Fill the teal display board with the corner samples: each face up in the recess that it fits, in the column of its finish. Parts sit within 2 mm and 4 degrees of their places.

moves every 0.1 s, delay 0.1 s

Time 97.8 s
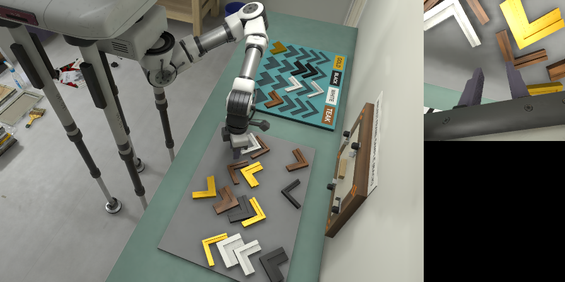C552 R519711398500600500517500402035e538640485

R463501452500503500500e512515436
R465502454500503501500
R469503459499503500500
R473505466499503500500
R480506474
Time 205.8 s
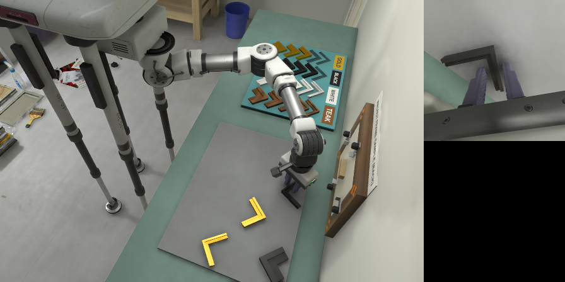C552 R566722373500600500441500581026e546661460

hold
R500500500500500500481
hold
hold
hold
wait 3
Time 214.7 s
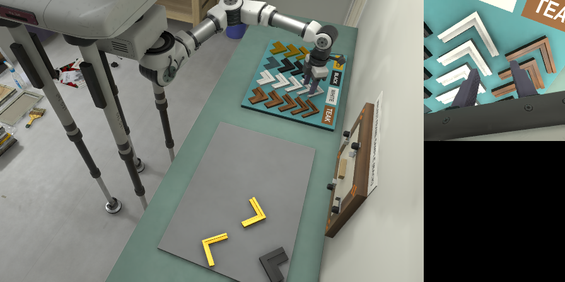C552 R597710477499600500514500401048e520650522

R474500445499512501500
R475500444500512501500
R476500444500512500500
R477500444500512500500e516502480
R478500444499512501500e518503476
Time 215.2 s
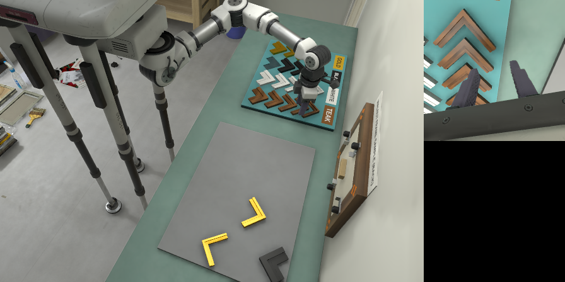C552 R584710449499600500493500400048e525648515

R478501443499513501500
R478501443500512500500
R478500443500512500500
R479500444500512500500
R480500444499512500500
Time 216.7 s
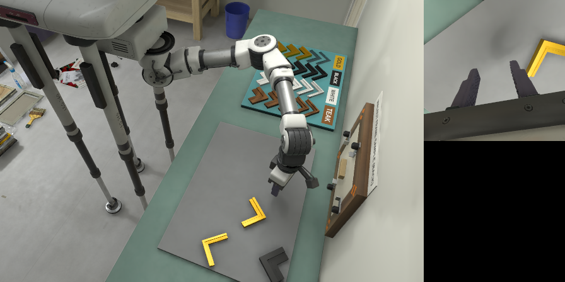C552 R553710364498600501435500424048e543650452

R486499441499512500500
R488499441499512500500
R489500441500512500500
R492501442499512499500
R494502443499512499500
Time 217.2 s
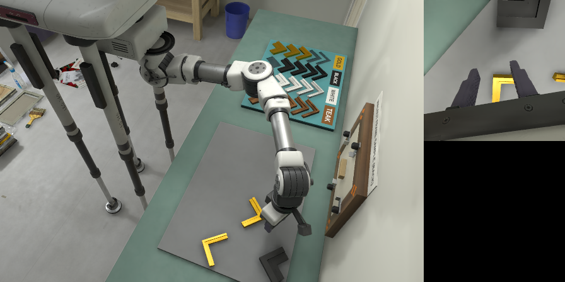C552 R547711334498600501421499439048e536653423

R496504450499512499500
R497506458500512499500
R499507468499510499500
R500507478499508499500
R502504488
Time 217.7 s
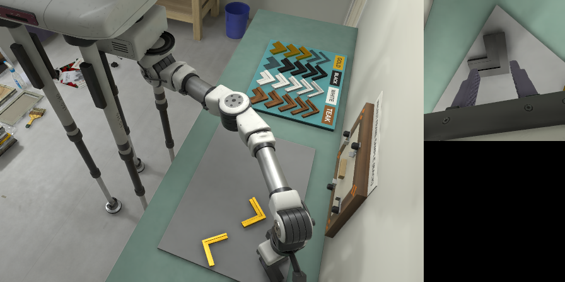C552 R544713312499600502411500455048e517659396

R501502495500502500500
hold
hold
hold
R501505499
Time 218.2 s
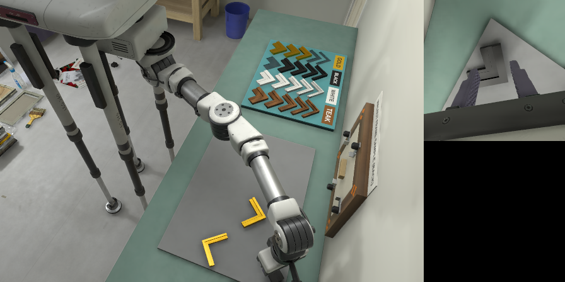C552 R544715308499600501408499460048e512660391

R501511498
R501517497
R501517498
R501515500
R501511501
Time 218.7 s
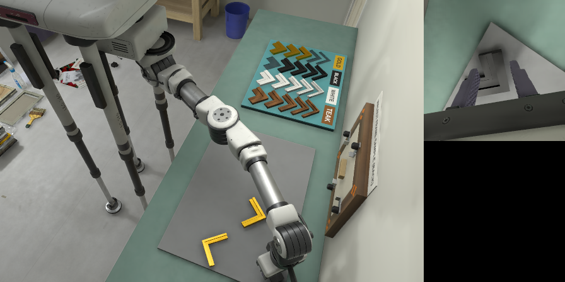C552 R544721307499600501408499460048e510663389

R501506500
hold
hold
R500500500500500500477
hold
hold
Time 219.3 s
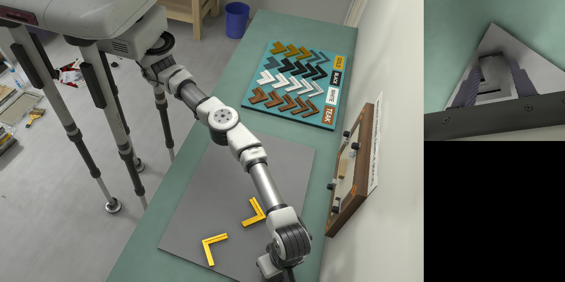C552 R545723307499600501408499460048e511665390

hold
hold
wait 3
R500493500
R500486502
R499478509500498500500
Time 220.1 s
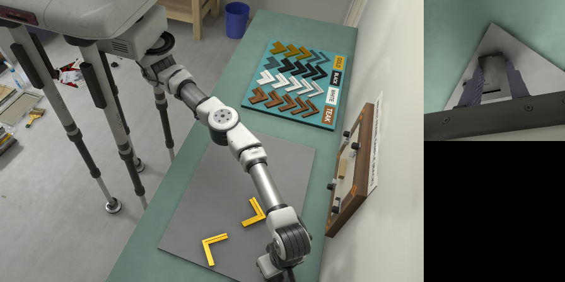C552 R545723307499600501408499460035e511664390

R499476519500495500500
R500481534500489500500
R500488546500484501500
R500495553500480501500
R500498554500479501500
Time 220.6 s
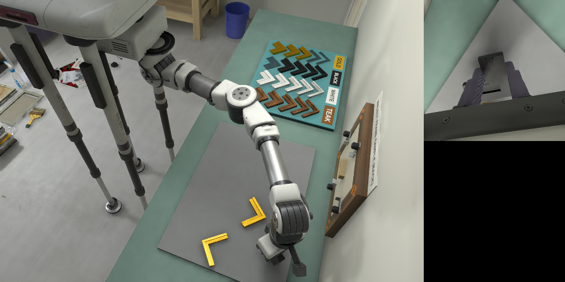C552 R544713319500600500414500448035e527656407

R500500554501479501500
R501500554501479501500
R502501553500479501500
R503500553500479501500
R503501554501479501500
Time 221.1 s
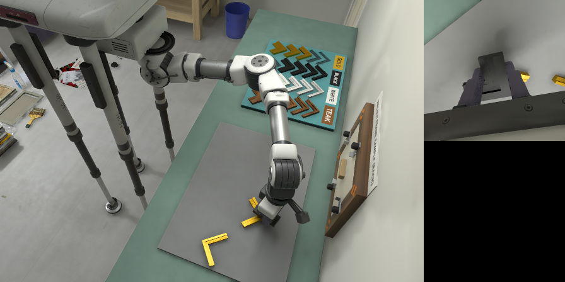C552 R545712346500600500438500422035e540651435

R503501553501479501500e507495552
R504501553500480501500e504496552
R504500553500480501500e501496552
R505500554501479500500
R505500553501479500500
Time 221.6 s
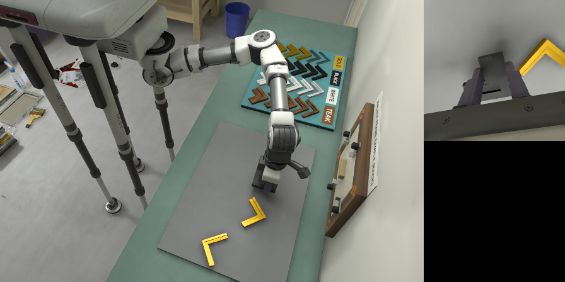C552 R546712372499600499469499405035e543648462

R505500553500479500500
R505500553500480501500
R506500553500480501500
R506500553501480501500
R506500553501479500500
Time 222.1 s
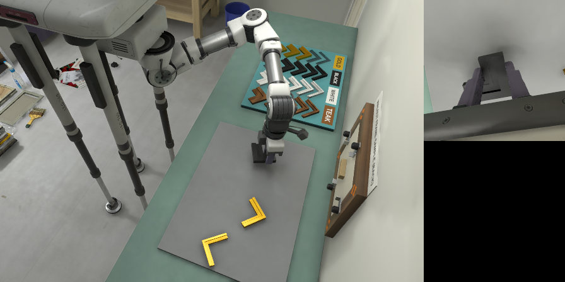C552 R549712399499600499505499400035e538644488

R506500553501479500500
R506500553500480500500e474498544
R506500553500480500500e472500543
R506500553500480500500
R506500552501479500500
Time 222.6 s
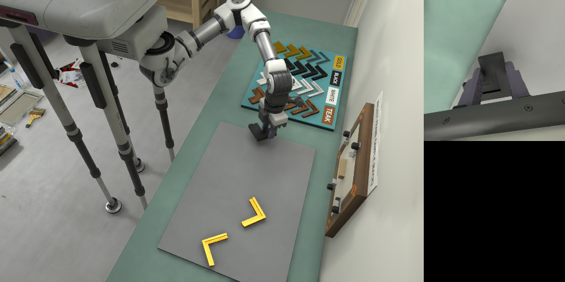C552 R552712425499600499540499408035e526642511

R506500553501480501500
R506500553500480501500
R507500553500480500500
R506500553501479500500
R507500553501479500500
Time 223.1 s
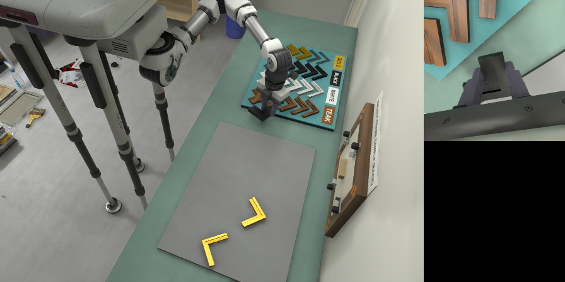C552 R555712452499600499569500428035e509641528

R507500553500479500500
R507500553500480500500e469503519
R507500553500480500500
R508500553501480500500
R508500553501480500500
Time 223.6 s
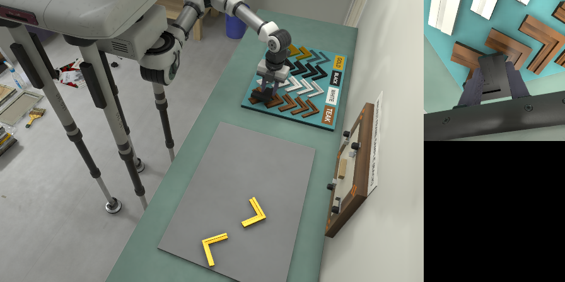C552 R558712478499600499590500457035e493641538

R508500552501479500500
R509500552500479500500
R510499552500480500500
R510499553500480500500
R510500552501480500500
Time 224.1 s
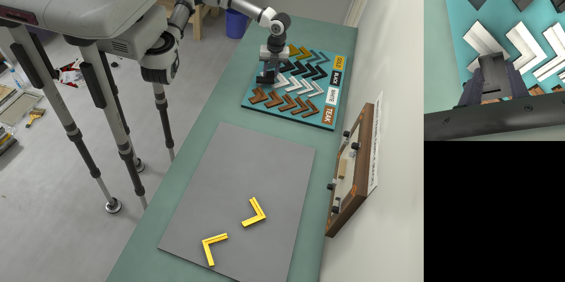C552 R563712504499600498600501492035e483641543

R511501552501479500500e494507504
R512502551501479499500e498508503
R512503549500480499500
R510505541500483500500
R508507533500486500500
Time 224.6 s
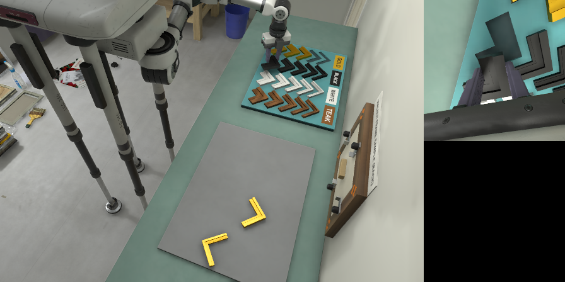C552 R568713530500600499596500527035e480644544

R506510520501491500500
R503511510
R501507502
hold
hold
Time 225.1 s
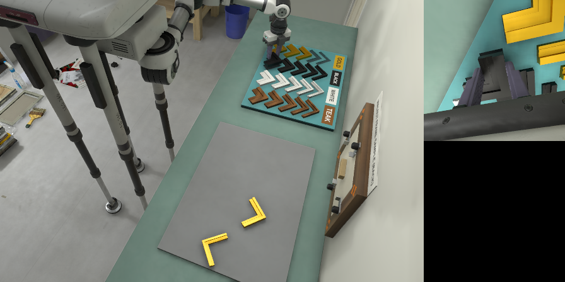C552 R571717540500600499592501540035e482647544

hold
hold
R500504500
R500507499
R500509499
R500508500
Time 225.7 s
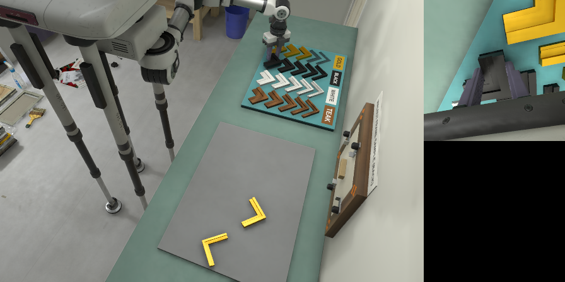C552 R571719539500600499592501540035e482647545

R500506501
R500505500
hold
hold
R500501500500500500510
R500501500500500500507
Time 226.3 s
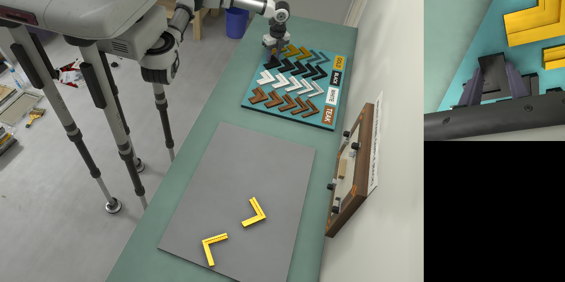C552 R571721540500600499592501540035e482649545

hold
hold
R500499500
R500493500
R500486498
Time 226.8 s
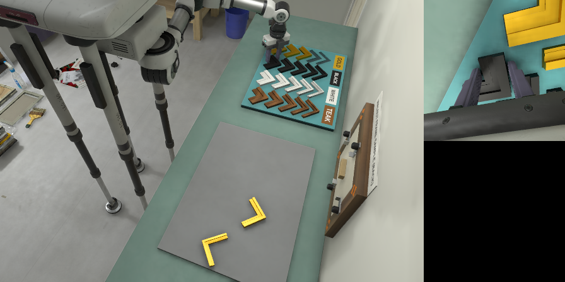C552 R571722539500600499592501540042e482649545

R498479490500502500500
R495476478500504500500
R491481462500507500500
R489487450500509500488
R487494443500511500500
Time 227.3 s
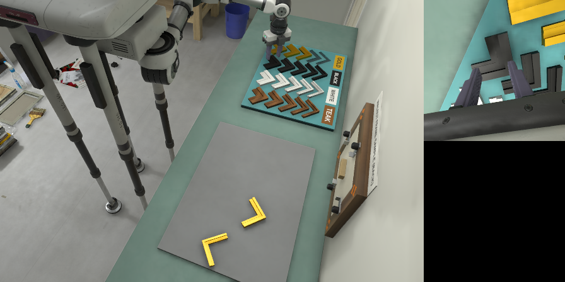C552 R569712531500600499594500535042e481643544

R487497441500511500500e503496498
R486500441499511501500e508510501
R487501441499511501500e511512501
R487501441499512501500e516505496
R487500441500512500500e518498493
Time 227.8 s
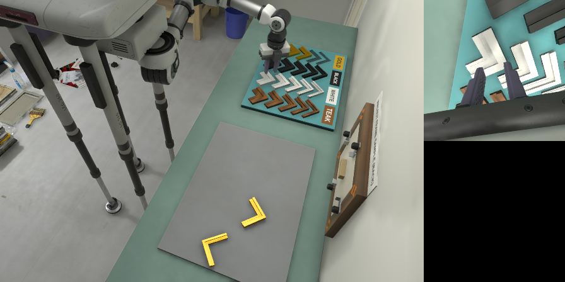C552 R562711503500600499599500517030e483643543

R487500441500512500500
R487500441500511500500
R487500441499511501500
R487500441499511501500
R487500441499512500500
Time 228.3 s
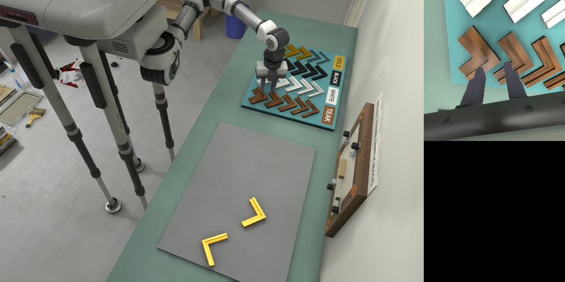C552 R556710476500600500600500499030e494640537

R486500441500512500500
R486500442500511500500e537499473
R487500441500511500500
R487500441499511500500
R487500441499512500500
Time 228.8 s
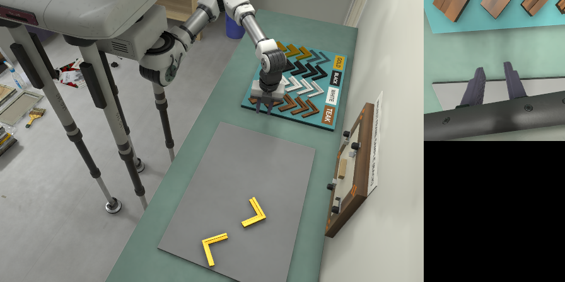C552 R549710444499600500597501477030e512638524

R487500442499512500500
R487500441500512500500
R487500441500511500500
R486500441500511500500e529503448
R486500442499511500500
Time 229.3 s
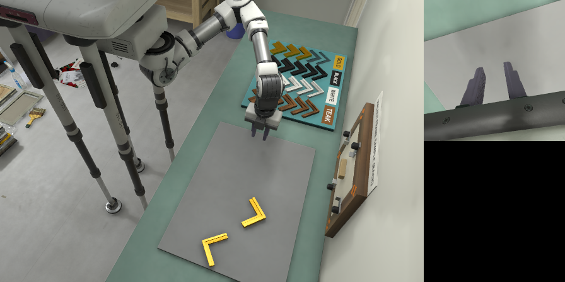C552 R542711414499600500591501458030e529637502

R486500442499511500500
R487500441500511500500
R487500441500512500500
R486499441499512500500
R486499442499512499500
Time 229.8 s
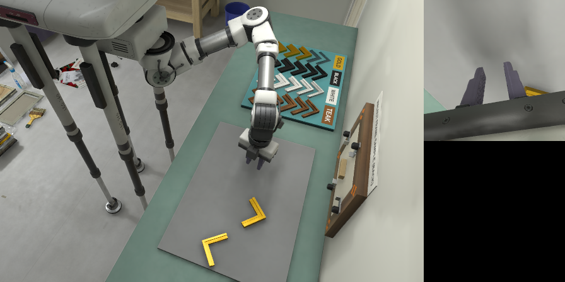C552 R535711385499600501581501441030e540639473

R486499442499511499500
R487500441500511500500
R487500441500511500500
R487500441499512500500e492513443
R486499442499512499500e488513445
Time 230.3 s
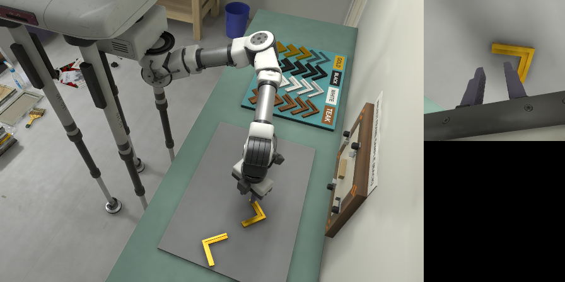C552 R529711359499600501569502427030e540642444

R487500443499511499500
R487501444499511499500
R488503447499511500500
R490505455500512500500
R493507464500511500500
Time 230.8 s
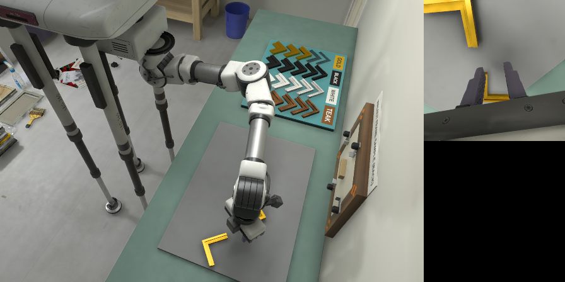C552 R522711328499600501551501414030e531648416

R495507475499508499500
R497505483499505499500
R499503492
hold
hold
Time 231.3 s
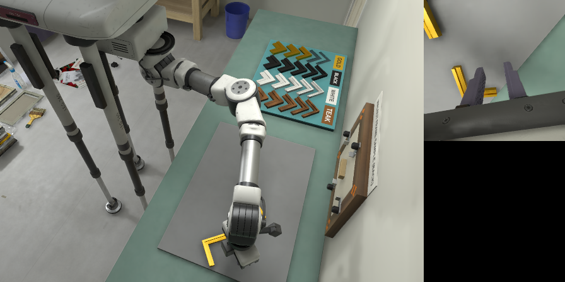C552 R519714315500600501540501408030e524652404

hold
R500499500500501500500
hold
hold
hold
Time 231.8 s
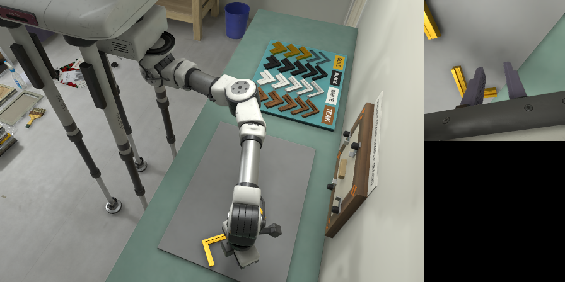C552 R519714316500600501539501408030e524652405

B500502500
B500508500
B501517500
B501526500
B502533500
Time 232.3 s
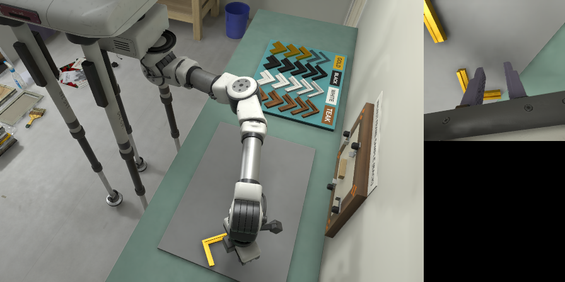C552 R521714319500600501539501408030e525652407

B502538500
R500500500 B502540501
B502539501
B502536500
B502531500
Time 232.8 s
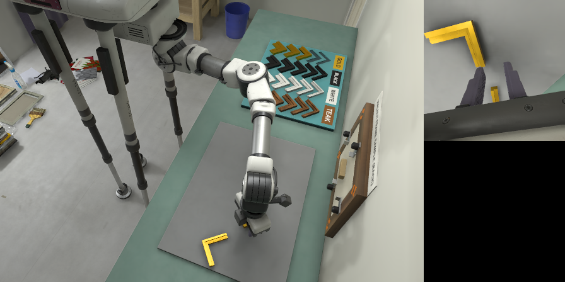C552 R528714335500600501539501408030e533652424

B502524500
B501516500
hold
hold
hold
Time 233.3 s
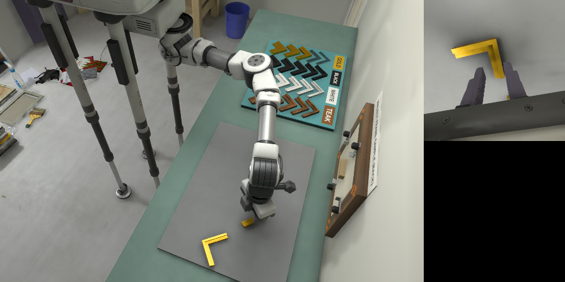C552 R533714345500600501539501408030e537652434

hold
hold
hold
hold
R500505500
R500511500
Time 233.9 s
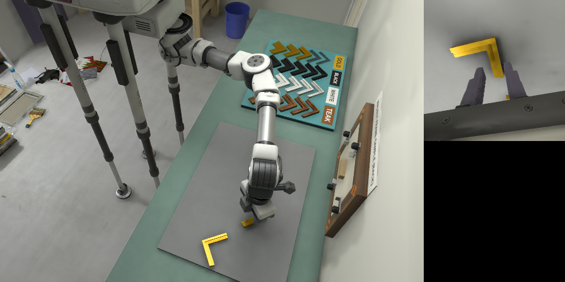C552 R533714345500600501539501408030e537652434

R501516500500500501500
R501517499
R501515500
R500512500
R500506500
